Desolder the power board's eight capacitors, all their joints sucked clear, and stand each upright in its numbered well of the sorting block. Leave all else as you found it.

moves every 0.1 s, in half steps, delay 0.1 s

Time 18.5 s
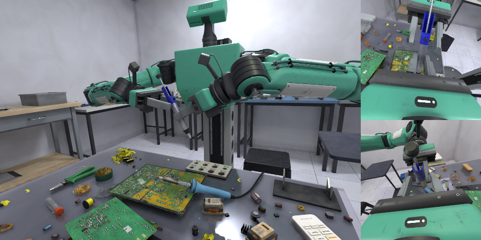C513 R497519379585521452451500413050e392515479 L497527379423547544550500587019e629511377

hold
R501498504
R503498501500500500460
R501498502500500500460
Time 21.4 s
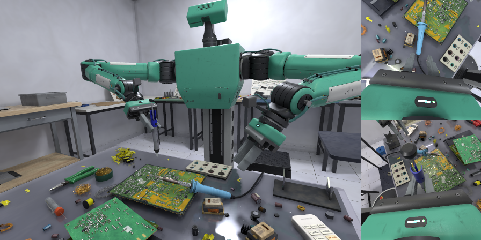C513 R476544401554564445429500430020e383484495 L534564363442581499497500600033e653506389

L482526504
hold
R503498503
hold
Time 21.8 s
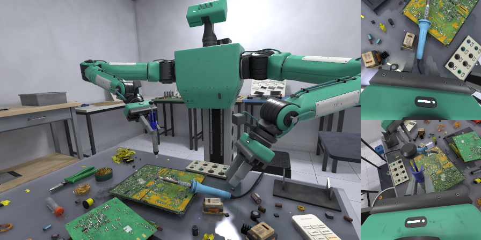C513 R476544401554564445429500430020e383484495 L530570363442582498497500600033e651507388

hold
hold
hold
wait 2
L482518502500500500494
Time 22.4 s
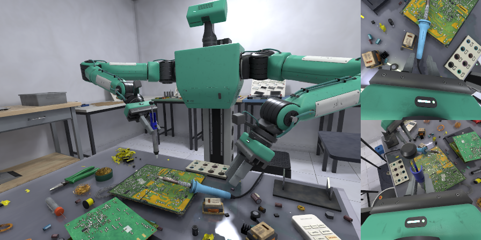C513 R476544401554564445429500430020e383484495 L530570363442582498497500600033e651507388

L466538501
L466540501
L477532502
L484524503
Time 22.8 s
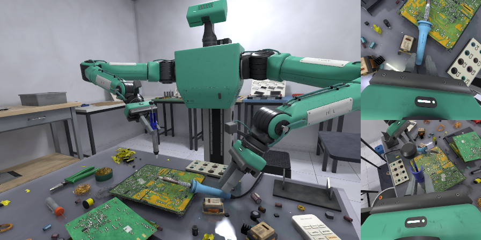C513 R476544401554564445429500430020e383484495 L524577363442582499497500600027e644512385

L486520503
L492512501
L496504501500498500500
hold
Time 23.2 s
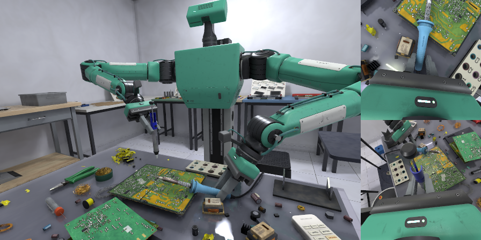C513 R476544401554564445429500430020e383484495 L522581363442582498497500600027e642514384

L501498502
hold
R501498502 L501498502500500500473
hold
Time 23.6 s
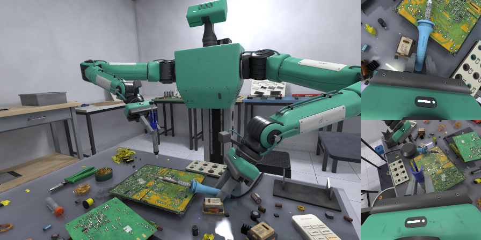C513 R476544401554564445429500430020e383484495 L522581363442582498496500600021e642514384

hold
hold
L500490500
L500476500
L500458513499498498500
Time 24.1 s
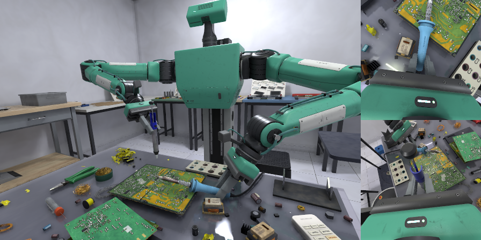C513 R476544401554564445429500430020e383484495 L522579363442582498496500600020e642514384

L502442531502494493500e504472494
L506440555504488488500e499468492
L506452574507482485500
L506464585509480482500
